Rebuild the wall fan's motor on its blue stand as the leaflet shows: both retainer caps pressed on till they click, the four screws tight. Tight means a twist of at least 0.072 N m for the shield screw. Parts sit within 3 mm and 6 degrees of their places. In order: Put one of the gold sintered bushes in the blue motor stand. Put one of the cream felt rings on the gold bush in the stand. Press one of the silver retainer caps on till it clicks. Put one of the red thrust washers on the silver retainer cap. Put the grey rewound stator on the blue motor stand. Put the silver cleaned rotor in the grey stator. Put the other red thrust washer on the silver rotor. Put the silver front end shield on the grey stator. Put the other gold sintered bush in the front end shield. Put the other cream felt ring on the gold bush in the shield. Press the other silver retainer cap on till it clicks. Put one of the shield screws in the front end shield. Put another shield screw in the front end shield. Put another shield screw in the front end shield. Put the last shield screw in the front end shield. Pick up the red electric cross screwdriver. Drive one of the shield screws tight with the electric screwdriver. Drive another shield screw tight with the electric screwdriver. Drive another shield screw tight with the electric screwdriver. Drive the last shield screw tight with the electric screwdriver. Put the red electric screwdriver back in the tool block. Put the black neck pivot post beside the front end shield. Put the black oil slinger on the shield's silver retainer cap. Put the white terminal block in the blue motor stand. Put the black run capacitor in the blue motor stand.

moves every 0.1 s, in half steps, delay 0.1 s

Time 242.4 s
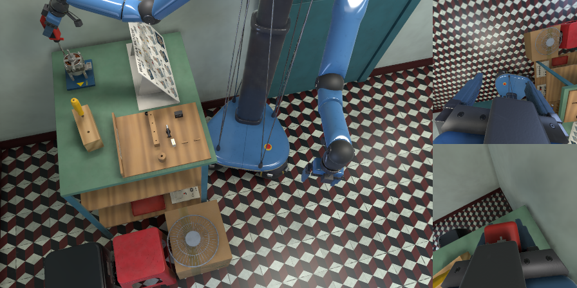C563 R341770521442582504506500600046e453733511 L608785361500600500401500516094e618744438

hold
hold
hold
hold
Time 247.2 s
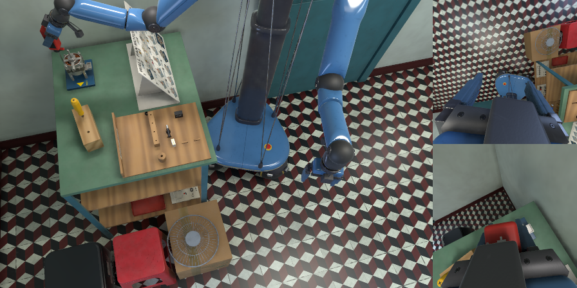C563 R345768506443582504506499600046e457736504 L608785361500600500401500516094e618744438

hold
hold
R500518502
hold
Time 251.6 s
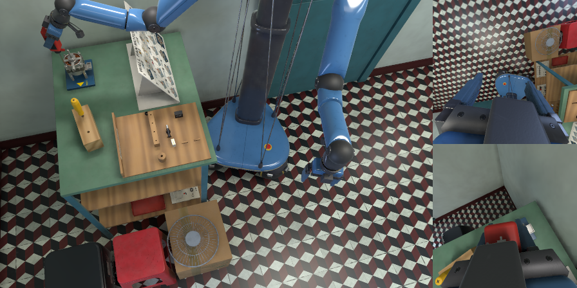C563 R345770505442582502503500600046e458737505 L608785361500600500401500516094e618744438

R502492500500492500500
R502488500498494500500
R502484500
R502486500500498500500
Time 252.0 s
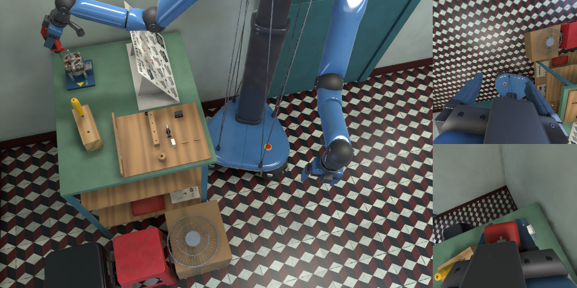C563 R345769505442582499498500600046e457737506 L608785361500600500401500516094e618744438

R502490500
hold
hold
hold
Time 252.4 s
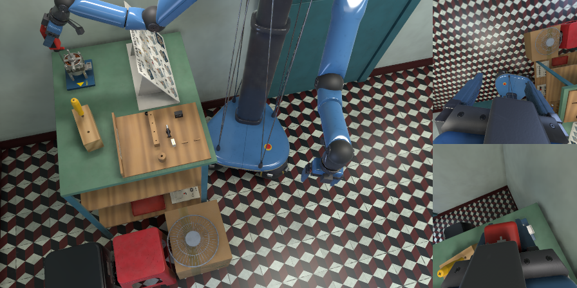C563 R345767505442582498497500600046e457736506 L608785361500600500401500516094e618744438

R504492461500498500500
R507486422500496500500
R510484401500492500500
R513484394500490500500
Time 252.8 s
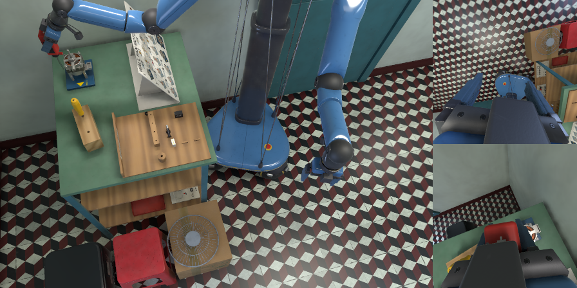C563 R346766491442582496494500600046e457736500 L608785361500600500401500516094e618744438

R512484392500488500500
R512484392500486500500
R517486394498484500500
R519488395498484500500
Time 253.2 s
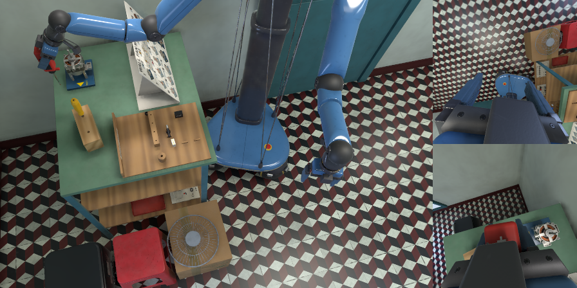C563 R349763467443582491484500599046e458735491 L608785361500600500401500516094e618744438

R523492397500484500500
R529494396500484500500
R540502400500484500500
R551508406500486500500
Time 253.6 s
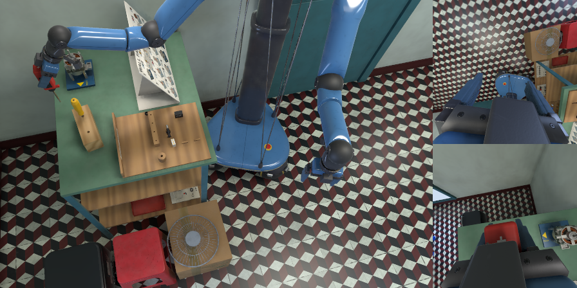C563 R355763444445582484472500596046e460735482 L608785361500600500401500516094e618744438

R563520418500486500500
R572532431498486500500
R577550451498488498500
R573558465500490498500
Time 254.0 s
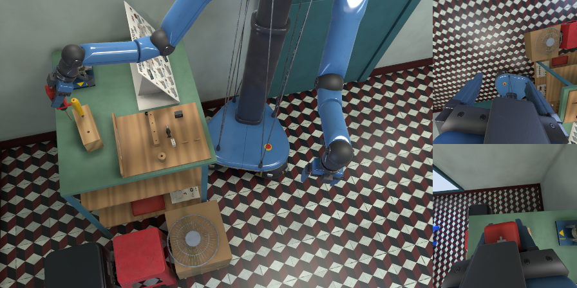C563 R370770428447582478463500593046e470741479 L608785361500600500401500516094e618744438

R560552480500492500500
R541538489
R520520497
R506504501
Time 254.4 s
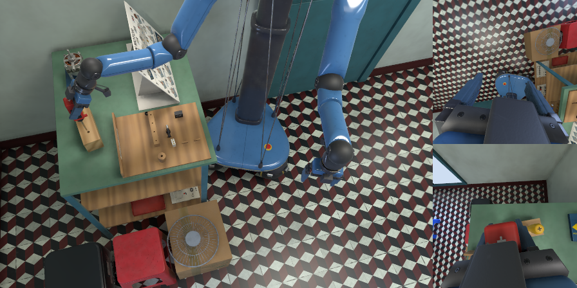C563 R380780425448582476459500591046e477746480 L608785361500600500401500516094e618744438

hold
hold
R500504502
R498512502
R500518502
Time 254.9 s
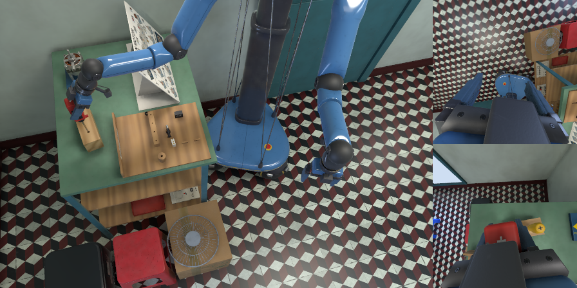C563 R380780425448582476459500591046e478746481 L608785361500600500401500516094e618744438

R502524502
R502536502
R500544502
R500550502
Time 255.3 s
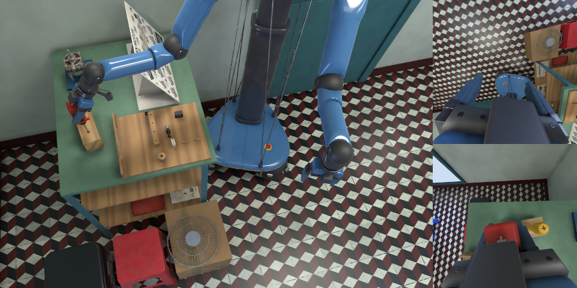C563 R379788425448582476459500591046e478747481 L608785361500600500401500516094e618744438

R502548500
R502534500
R502518502
R502506502
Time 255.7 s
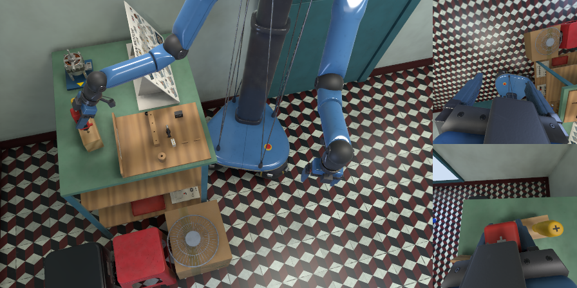C563 R379797425448582477459500591046e478747481 L608785361500600500401500516094e618744438

hold
hold
R500500500500500500520
hold
hold
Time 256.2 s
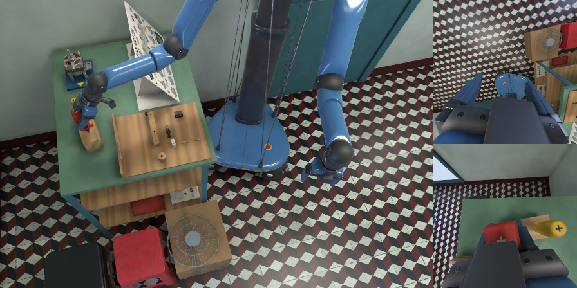C563 R379798425448582476459500591046e478747481 L608785361500600500401500516094e618744438

hold
hold
hold
R513490506
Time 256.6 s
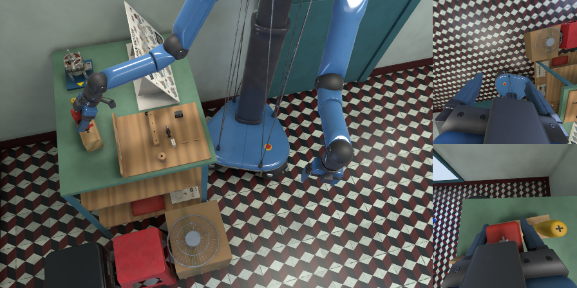C563 R379798425448582476459500591066e478747481 L608785361500600500401500516094e618744438

R533474515
R546464521
R551462524
R556478519502508498500
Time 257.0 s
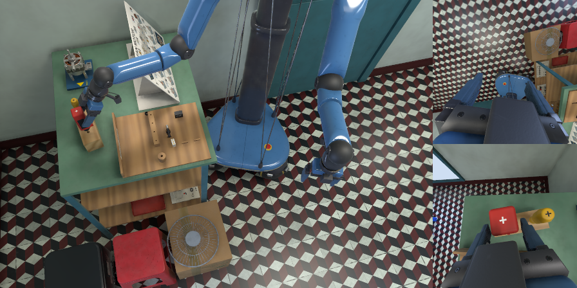C563 R388792429448582476459500591066e486752486 L608785361500600500401500516094e618744438

R566504509502524498500
R578526505501540496468
R586534506501552494500
R590534505501560494500
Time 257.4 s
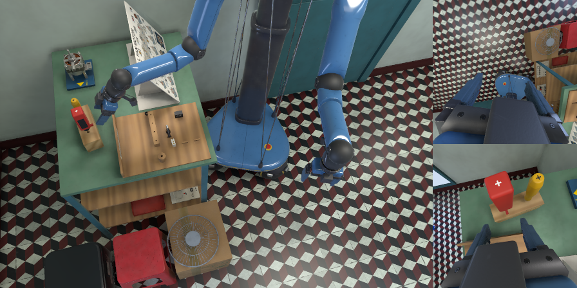C563 R402794431446583489480501598066e495755488 L608785361500600500401500516094e618744438

R592532507501564494500
R591532509501566492500
R588532508499568492500
R590532505497568492500
